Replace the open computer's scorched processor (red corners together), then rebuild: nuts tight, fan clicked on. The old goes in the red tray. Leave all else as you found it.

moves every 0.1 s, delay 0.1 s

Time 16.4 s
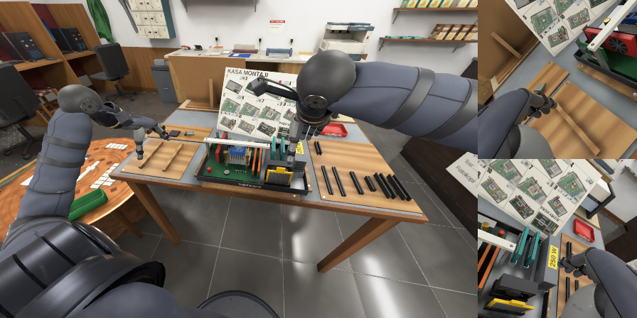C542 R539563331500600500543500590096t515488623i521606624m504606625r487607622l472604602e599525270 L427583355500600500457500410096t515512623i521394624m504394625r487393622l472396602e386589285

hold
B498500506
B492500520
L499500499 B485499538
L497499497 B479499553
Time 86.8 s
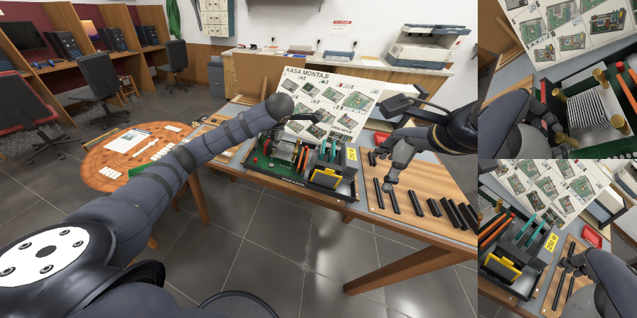C542 R584563310500600500543500590096t515488623i521606624m504606625r487607622l472604602e630534233 L534590366500600500483500401005t515467624i515438625m507456574r491460566l479461560e458578332

Lt501497499i501504499l500500499
Lt501492498i501508498m500500497r500500497l500500497
Lt501489497i501510497
Lm500500497
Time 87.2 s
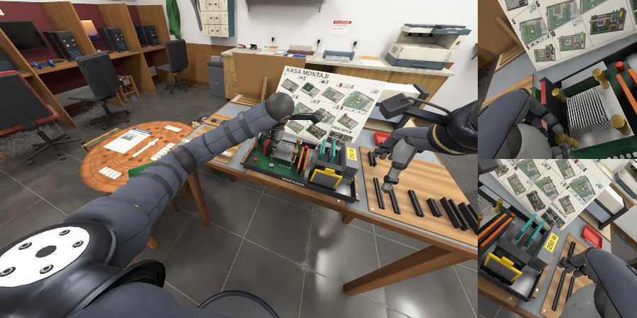C542 R584563310500600500543500590096t515488623i521606624m504606625r487607622l472604602e630534233 L534590366500600500483500401004t515467624i516439625m506456573r491460565l479461559e459578332

Lt501489497i502510497m500500497r500500497l501499497
Lm500500497
L500499500m500500497r499500497
L500498500m500500497r499500497l500500498
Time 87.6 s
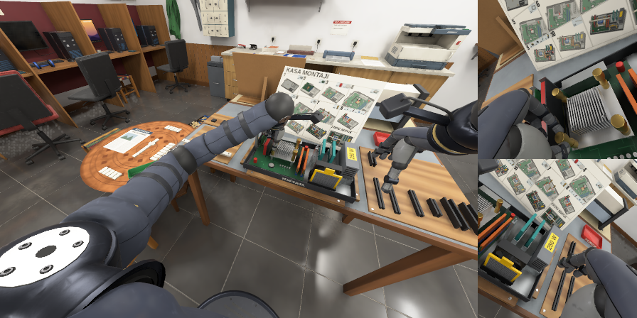C542 R584563310500600500543500590096t515488623i521606624m504606625r487607622l472604602e630534233 L534590366500600500483500401002t515465624i516440625m506456569r491460561l479460555e459578332

L500497500
L500497500m500500497r500499497l500500498
L500497500
Lm500500497l500499498
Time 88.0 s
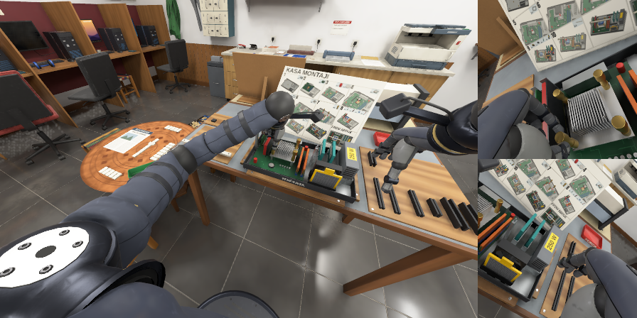C542 R584563310500600500543500590096t515488623i521606624m504606625r487607622l472604602e630534233 L534589366500600500483500401002t515465624i516439625m506456566r490460558l479460553e459578332

hold
Lm500499498r500499499
hold
hold
L500491499r499498499l500499500
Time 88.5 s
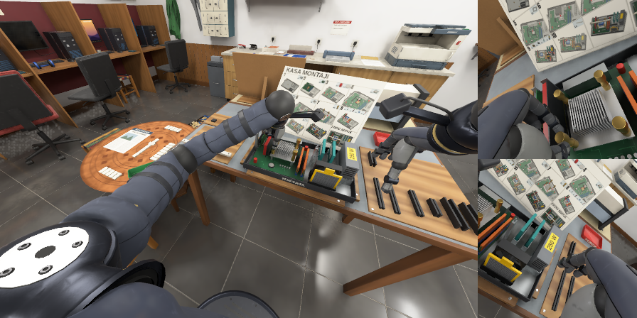C542 R584563310500600500543500590096t515488623i521606624m504606625r487607622l472604602e630534233 L534588366500600500483500401003t515465624i516439625m506455563r490459557l478459551e459578332

L498482500
L493471502500501500500
L486467505500503500500e488477507
L472475511501505500500e469477507
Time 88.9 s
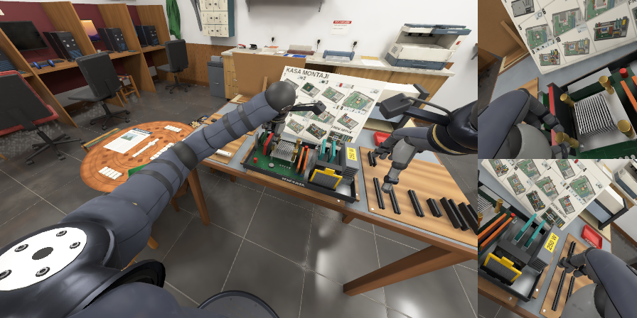C542 R584563310500600500543500590096t515488623i521606624m504606625r487607622l472604602e630534233 L533582366500600500482500402003t515465624i516439625m506455563r490457556l478458551e459574333

L460489515501507499500e458489503
L456503517500508499500
L456513517500508500500
L459520516500507500500
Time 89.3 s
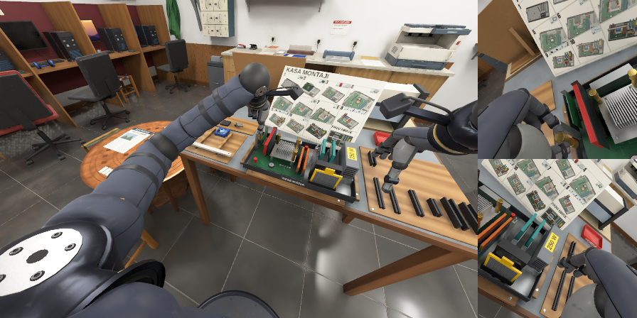C542 R584563310500600500543500590096t515488623i521606624m504606625r487607622l472604602e630534233 L518575372501600501473501404003t515465624i516439625m506455563r489457556l478458551e444569334

L461525515500507499500
L463529514500507499500
L465532513500506500500
L474531510501504500500
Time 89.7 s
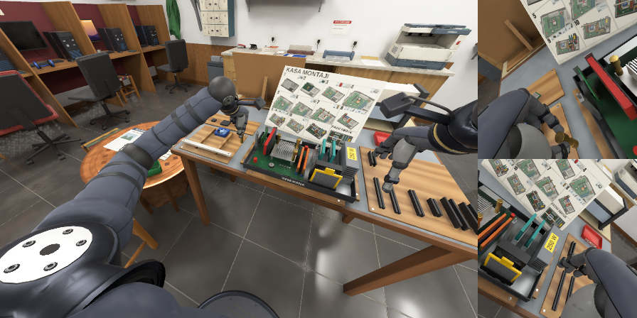C542 R584563310500600500543500590096t515488623i521606624m504606625r487607622l472604602e630534233 L501586379501600501463501407003t515465624i516439625m506455563r489457556l478458551e425575328

L484527506501502500500
L493520503
L498514501
L500507500
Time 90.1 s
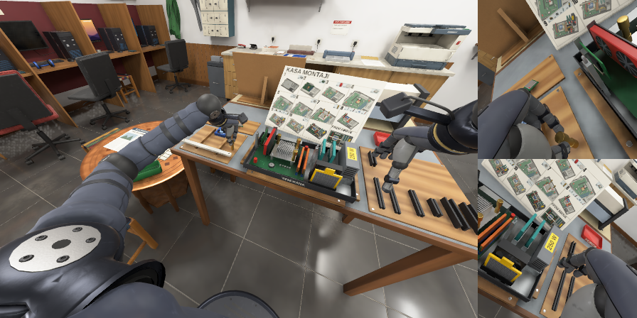C542 R584563310500600500543500590096t515488623i521606624m504606625r487607622l472604602e630534233 L493598382501600501459502409003t515465624i516439625m506455563r489457556l478458551e416579323

hold
hold
L500501500t502492498i501508498
Lt500497499i500503499
Lt500501500i500499500
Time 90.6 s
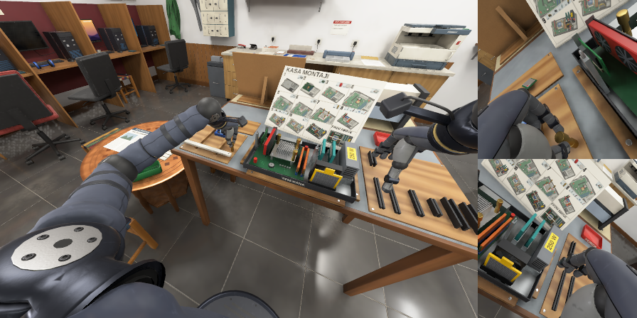C542 R584563310500600500543500590096t515488623i521606624m504606625r487607622l472604602e630534233 L493599382501600502459502409004t515466624i516439626m506455563r489457556l478458551e416579323

Lt500502500i500498500
Lt500503500i500497500
Lt500504500i500496500
L500499500500501500500t500506500i499496500m500502503r500502504l501502503
Lm500501503r500501503l500501503
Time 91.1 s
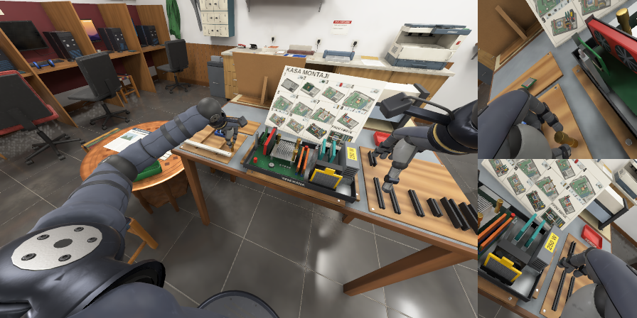C542 R584563310500600500543500590096t515488623i521606624m504606625r487607622l472604602e630534233 L493600382501600501459502409009t515469624i516435626m506455563r489457556l478458551e416579322

L500499500500500500500m500501508r500502507l500501504
Lm500500508r500500504l500501502
L500500500r500500504l501502504
Lm500501503r500500502
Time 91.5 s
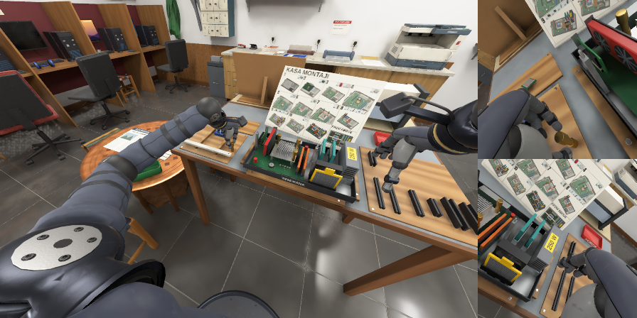C542 R584563310500600500543500590096t515488623i521606624m504606625r487607622l472604602e630534233 L493599382501600501459502409013t515473624i515433626m507457571r490459562l478460555e416579322

L500499500m500500502r500500502l501501503
L500494500r500500502
L500489500l500500502
L500486499r500501501
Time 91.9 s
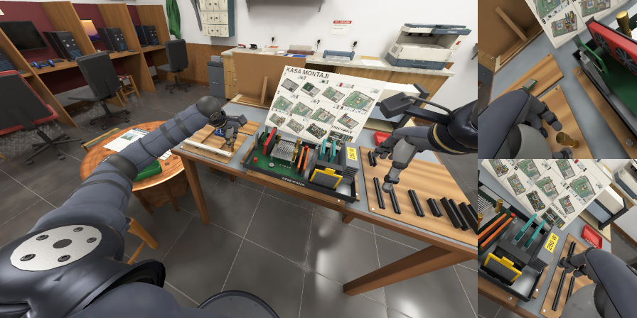C542 R584563310500600500543500590096t515488623i521606624m504606625r487607622l472604602e630534233 L493598382501600501459502409013t515473624i515433626m507457574r490459565l479461559e416579323

L500486500
L500492500
hold
hold
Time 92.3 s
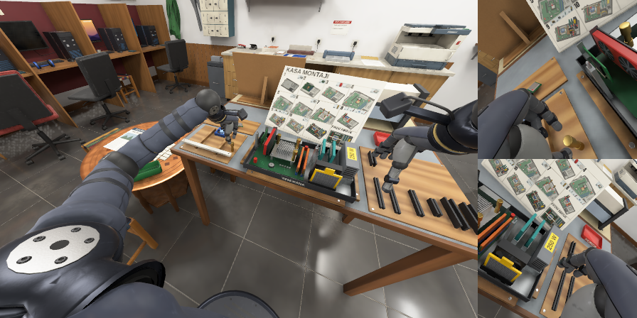C542 R584563310500600500543500590096t515488623i521606624m504606625r487607622l472604602e630534233 L493594382501600501459502409013t515473624i515433626m507457574r490460566l478461560e417577324

L504488499
L510476499
L522470498
L535471497
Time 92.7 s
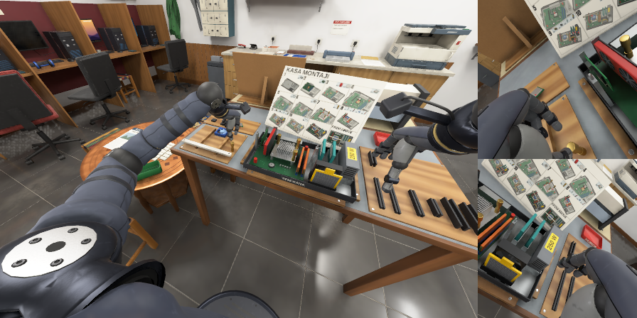C542 R584563310500600500543500590096t515488623i521606624m504606625r487607622l472604602e630534233 L498585381501600501459502409013t515473624i515433626m507457574r490460566l478461560e423575327

L544476496
L547482495
L549487495
L550491495500500500500
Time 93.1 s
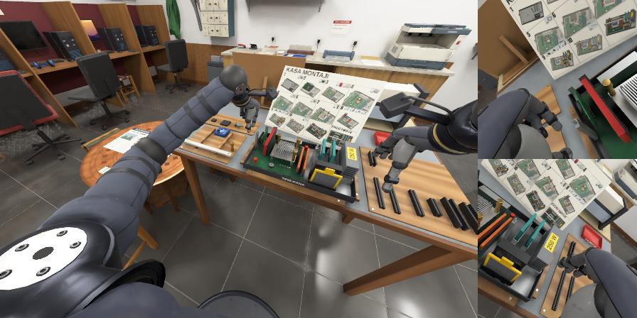C542 R584563310500600500543500590096t515488623i521606624m504606625r487607622l472604602e630534233 L515578380501600501459501409013t515473624i515433626m507457574r490460566l478461560e437571333

L551494495499500500500
L551497495
L550501495
L550505495
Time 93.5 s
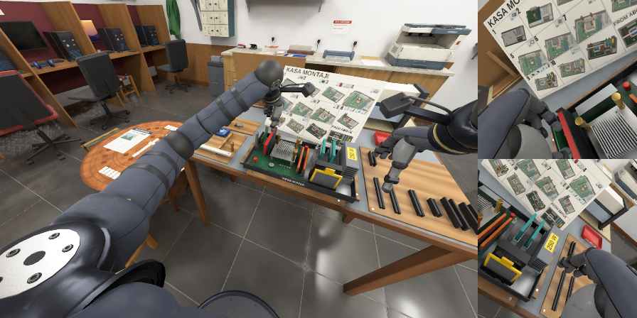C542 R584563310500600500543500590096t515488623i521606624m504606625r487607622l472604602e630534233 L537576378501600500459500409013t515473624i515433626m507457574r490460566l478461560e457568335

L549510495
L546515496500500500500
L533520497
L520523498501500500500
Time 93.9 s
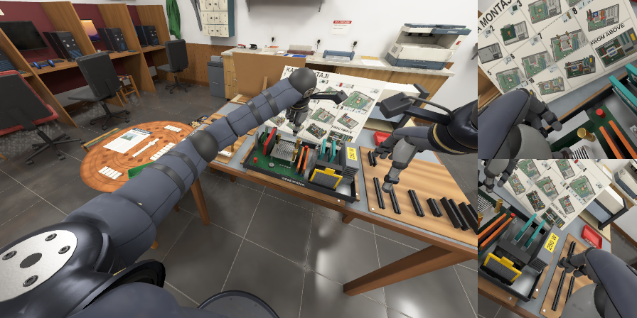C542 R584563310500600500543500590096t515488623i521606624m504606625r487607622l472604602e630534233 L557581376500600499459499409013t515473624i515433626m507457574r490460566l478461560e475566332

L508523499
L501518500e497508499
L499511500e496505500
Le498500501
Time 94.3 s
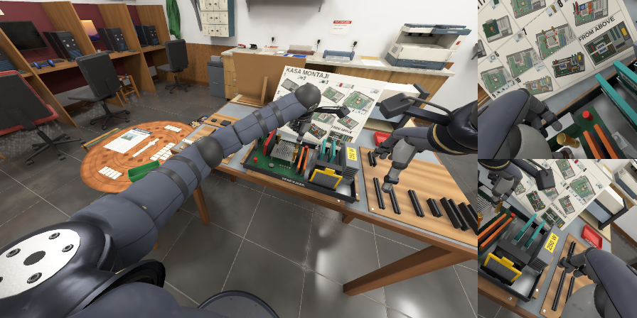C542 R584563310500600500543500590096t515488623i521606624m504606625r487607622l472604602e630534233 L561590376500600500459500409013t515473624i515433626m507457574r490460566l478461560e478570331

hold
hold
L500500501
L500500502
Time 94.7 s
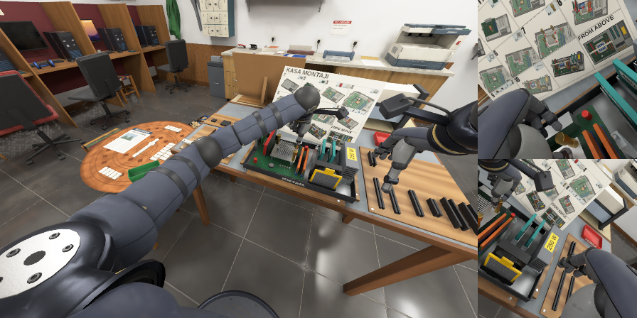C542 R584563310500600500543500590096t515488623i521606624m504606625r487607622l472604602e630534233 L561590376500600500459500409013t515473624i515433626m507457574r490460566l478461560e477570331

hold
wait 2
Lt500496500i500506500
hold
Li500506500
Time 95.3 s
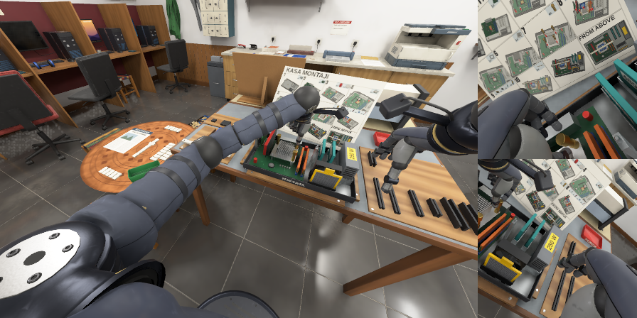C542 R584563310500600500543500590096t515488623i521606624m504606625r487607622l472604602e630534233 L561590376500600500459500409012t515473624i515434626m507457574r490460566l478461560e478569331

Lt500497501i501506500
Lt500497500i501506500
Lt500496500
Lt500498499i500504499
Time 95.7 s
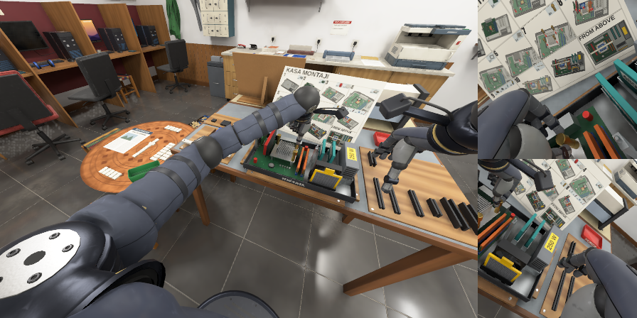C542 R584563310500600500543500590096t515488623i521606624m504606625r487607622l472604602e630534233 L561590376500600500459500409005t515469625i516440626m507457574r490460566l478461560e478569331

Lt500494498i501508497m500500499r500500499l501500499
Lt501490497i502512496m500500497r500500497l501500497
Lt501488496i502513495
Lm500500497r500500497
Lt501488497m500500497r500500497l501499497
Lm500500497
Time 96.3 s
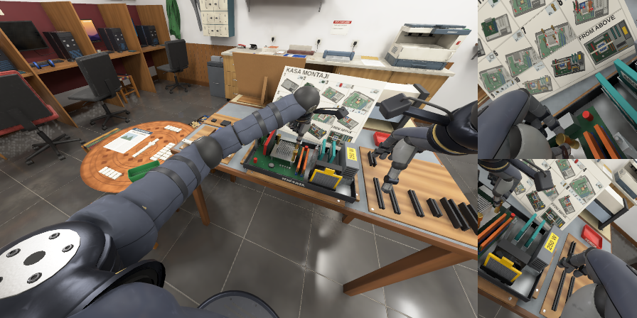C542 R584563310500600500543500590096t515488623i521606624m504606625r487607622l472604602e630534233 L561590376500600500459500409003t515467624i516442626m507456571r490460562l479461557e478569331

Lm500500497r500500497
Lm500500497r500499497l500500498
hold
Lm500500497r500499497l500500498
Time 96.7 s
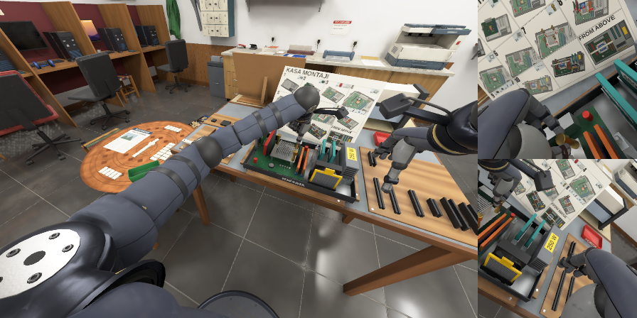C542 R584563310500600500543500590096t515488623i521606624m504606625r487607622l472604602e630534233 L561590376500600500459500409003t515467624i516442626m507456567r490459559l479460554e478570331

hold
hold
Lm500499498r500499499l500499499
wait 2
Lt501494498i501506498m500501502r500501501l500501501
Lt500504500i500496500m500501503r500501502l500501502
Lt498505500i501495500m500501504r500501503l501501503
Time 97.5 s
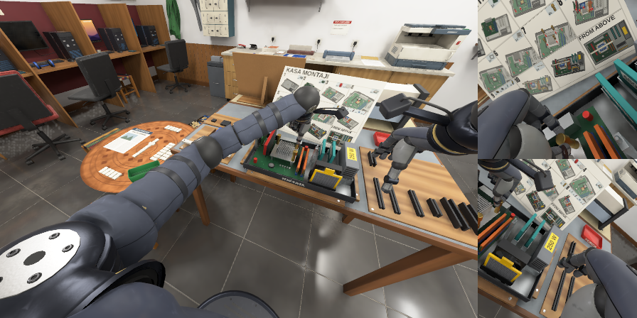C542 R584563310500600500543500590096t515488623i521606624m504606625r487607622l472604602e630534233 L561590376500600500459500409004t515468624i516441626m507456564r490459557l478460552e478569331

Lt494503500i505497500m500500503r500500503
Lt490499500i509501500m500500503l501500502
Lt489495500i511505500r500500502l500500502
Lt493493500i508507500
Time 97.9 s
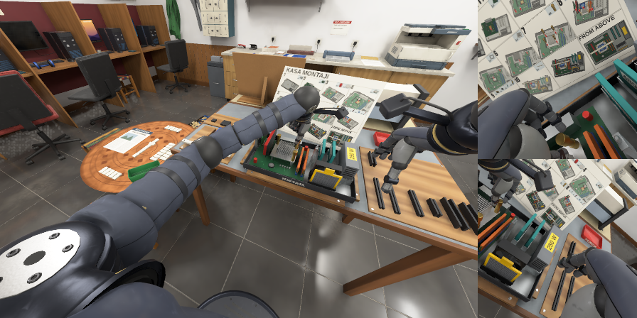C542 R584563310500600500543500590096t515488623i521606624m504606625r487607622l472604602e630534233 L561590376500600500459500409008t508470624i523438626m507456568r490459560l479461555e478570331

Lt500491500i502508499m500500501
Lt506488499i495511497m500500501r500500501
Lt510486498i493513496l501500501
Lt512490498i495509497m500500501
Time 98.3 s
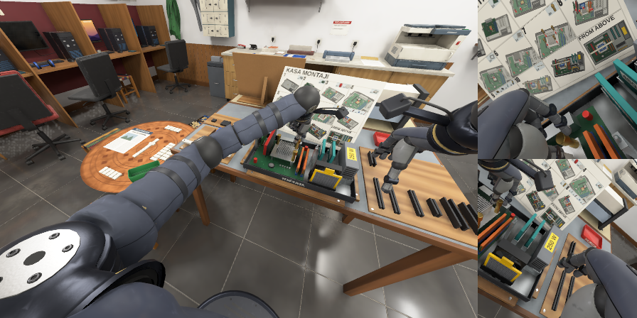C542 R584563310500600500543500590096t515488623i521606624m504606625r487607622l472604602e630534233 L561590376500600500459500409000t504466625i526446625m507456570r490459562l478461556e478569331

Li497508497
Lt510492498i497507497r500501501
Lt510491497i496508496m500500501
Lt509490497i495509496
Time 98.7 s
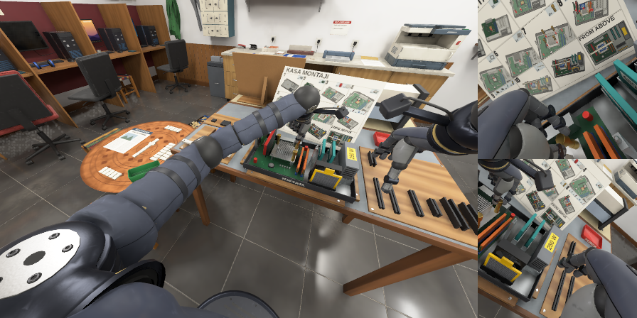C542 R584563310500600500543500590096t515488623i521606624m504606625r487607622l472604602e630534233 L561590376500600500459500409000t508465625i524445626m507456570r490460563l479461557e478569331

Lt509489496
Lt509488496i496511496
hold
Lt507486496
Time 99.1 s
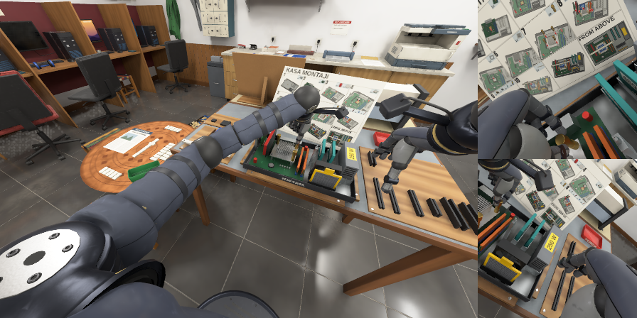C542 R584563310500600500543500590096t515488623i521606624m504606625r487607622l472604602e630534233 L561590376500600500459500409003t513467625i517442626m507456571r490460563l479461557e478569331

Lt502501500i499499500l500500501
Lt501504500i500496500
Lt500504499i500495499
Lt496503499i503497499
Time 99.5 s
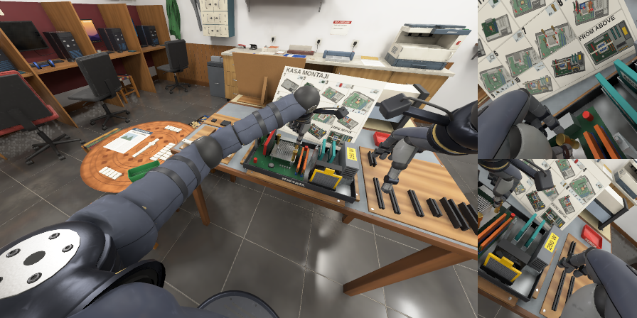C542 R584563310500600500543500590096t515488623i521606624m504606625r487607622l472604602e630534233 L561590376500600500459500409007t517470625i516439626m507456571r490460563l479461558e478570331

Lt491500500i508500500
Lt487496500i511504500
Lt488494500i510506500
Lt496492499i504507499
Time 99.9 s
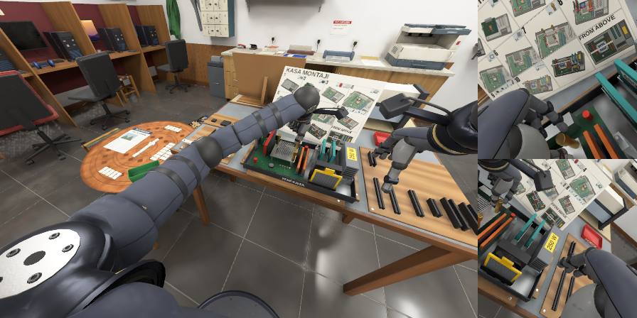C542 R584563310500600500543500590096t515488623i521606624m504606625r487607622l472604602e630534233 L561590376500600500459500409006t506469625i525440626m507456571r490460563l479461558e478570331

Lt504490499i498510498
Lt509487498i494512497
Lt512489499
Li495508497
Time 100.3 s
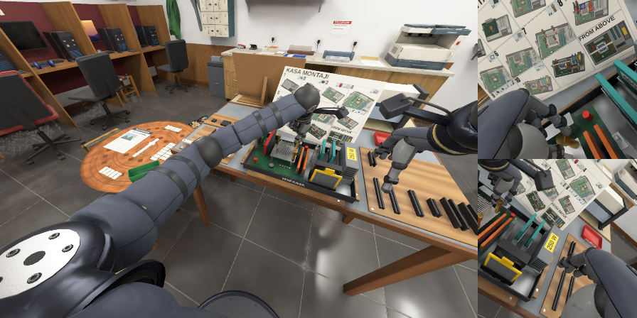C542 R584563310500600500543500590096t515488623i521606624m504606625r487607622l472604602e630534233 L561590376500600500459500409000t506463624i526447625m507456571r490460563l479461558e478569331

hold
Lt510491497i496508496
Li496509496
Lt510490496i496510496
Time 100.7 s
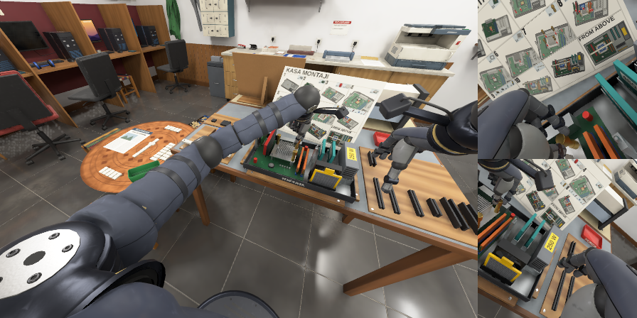C542 R584563310500600500543500590096t515488623i521606624m504606625r487607622l472604602e630534233 L561590376500600500458500409000t509465625i523445626m507456571r490460563l479461558e478569331

Lt510489496i496510496
Lt509487496
hold
Lt503500500i498499500
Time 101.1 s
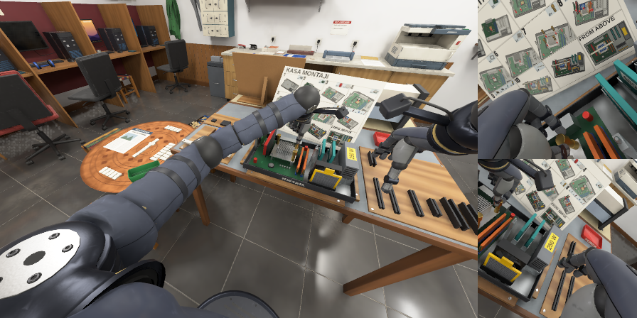C542 R584563310500600500543500590096t515488623i521606624m504606625r487607622l472604602e630534233 L561590376500600500459500409003t514467625i518442626m507456571r490460563l479461558e478569331

Lt502503500i498497500
Lt501505500i498495500
Lt498504499i500497499
Lt493501499i505499499
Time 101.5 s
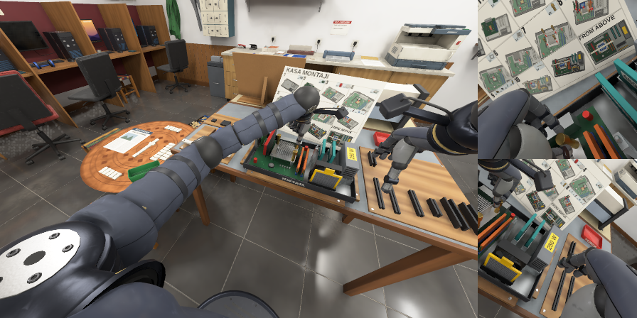C542 R584563310500600500543500590096t515488623i521606624m504606625r487607622l472604602e630534233 L561590376500600500459500409008t516471625i516438626m507456571r490460563l479461558e478570331

Lt488497500i510502500
Lt488494500i512505500
Lt493493500i507506500
Lt501491500i500509499
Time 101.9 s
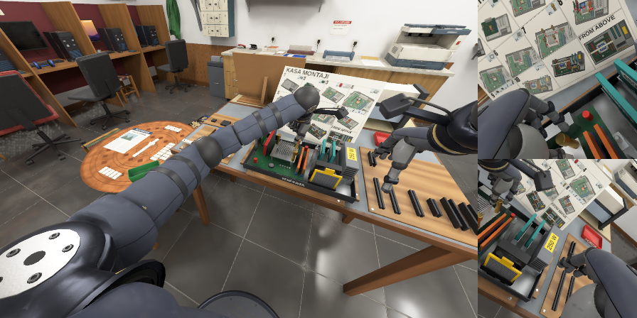C542 R584563310500600500543500590096t515488623i521606624m504606625r487607622l472604602e630534233 L561590376500600500459500409005t504468625i527441626m507456571r490460563l479461558e478570331

Lt508488498i495512497
Lt510486498i494513496
Lt511489498i495509497
Li496508497
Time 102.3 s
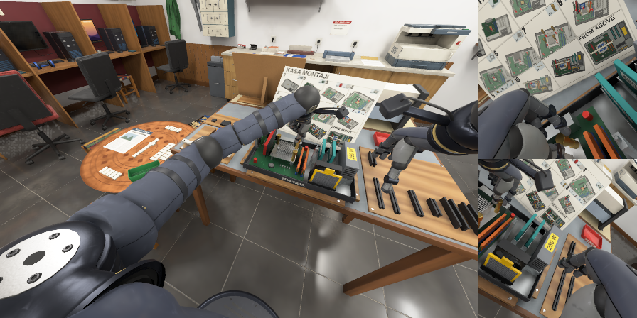C542 R584563310500600500543500590096t515488623i521606624m504606625r487607622l472604602e630534233 L561590376500600500459500409000t506464625i525447626m507456571r490460563l479461558e478569331

Lt510492498
Lt510491497i496508496
Lt510490496
Lt510489496i495510495
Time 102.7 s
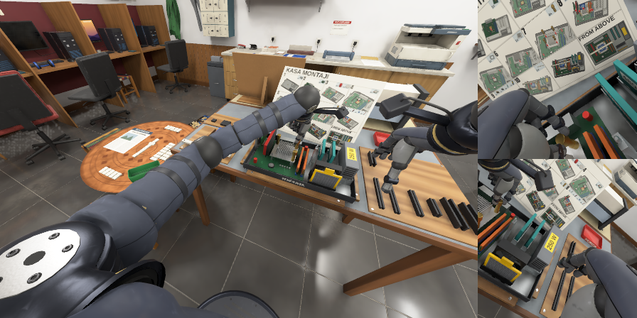C542 R584563310500600500543500590096t515488623i521606624m504606625r487607622l472604602e630534233 L561590376500600500458500409000t509466625i522444626m507456571r490460563l479461558e478569331

Lt509488496
L499500500t509487496i498512496
Li500512496
Lt502501500i499498500
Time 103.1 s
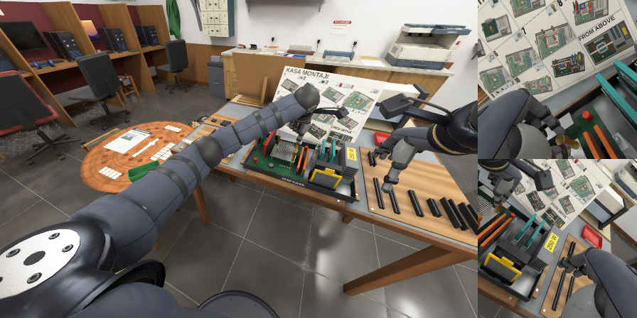C542 R584563310500600500543500590096t515488623i521606624m504606625r487607622l472604602e630534233 L561590376500600500459500409003t516467625i516442626m507456571r490460563l479461558e478569331

Lt500505500i499496500
Lt498505500
Lt495503500i504498500
Lt490499500i509501500
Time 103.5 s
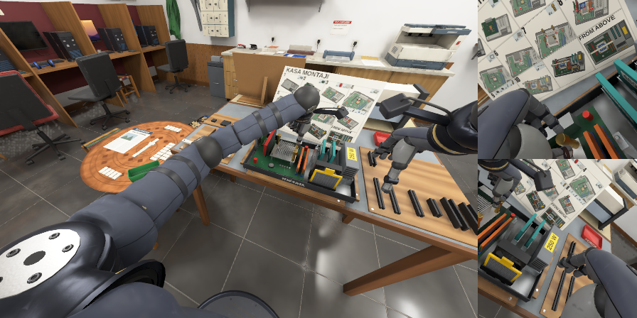C542 R584563310500600500543500590096t515488623i521606624m504606625r487607622l472604602e630534233 L560590376500600500459500409009t516471625i515438626m507456571r490460563l479461558e478570331

Lt487495500i512504500
Lt490493499i509506499
Lt497492499i503507499
Lt505489499i496510498
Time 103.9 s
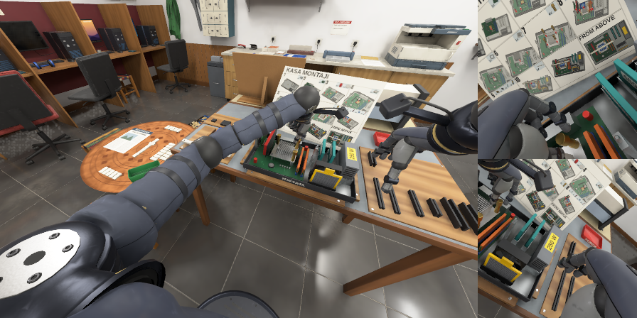C542 R584563310500600500543500590096t515488623i521606624m504606625r487607622l472604602e630534233 L561590376500600500459500409003t503467625i528443626m507456571r490460563l479461558e478570331

Lt510486498i494512496
Lt512490499i495509497
hold
Lt510492498i496508497
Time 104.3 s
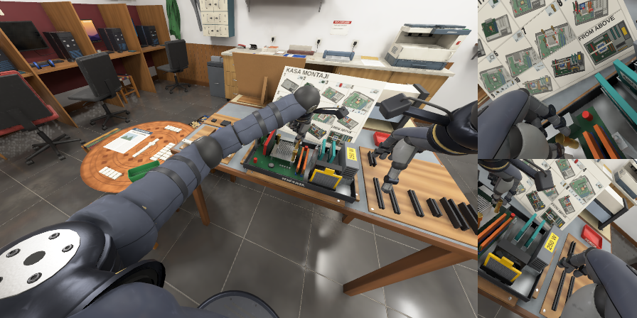C542 R584563310500600500543500590096t515488623i521606624m504606625r487607622l472604602e630534233 L561590376500600500459500409000t506463625i525446626m507456571r490460563l479461558e478569331

hold
Lt510491497i496509496
Lt510490496i496510495
Lt511489496i496510495
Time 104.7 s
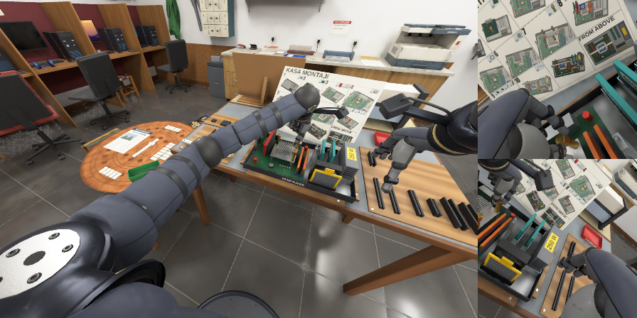C542 R584563310500600500543500590096t515488623i521606624m504606625r487607622l472604602e630534233 L561590376500600500459500409000t509465625i522444626m507456571r490460563l479461558e478569331

hold
Lt508487496i498512496
Lt503501500i498499500
Lt501504500i498497500
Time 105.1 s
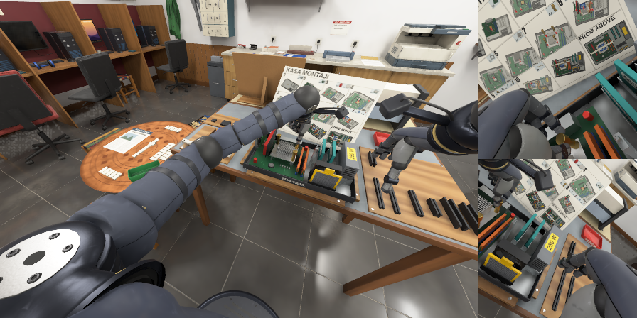C542 R584563310500600500543500590096t515488623i521606624m504606625r487607622l472604602e630534233 L561590376500600500459500409003t516467625i516441626m507456571r490460563l479461558e478569331

Lt500505500i499496500
Lt497503500i502497500
Lt492500500i507499500
Lt488496500i511503500
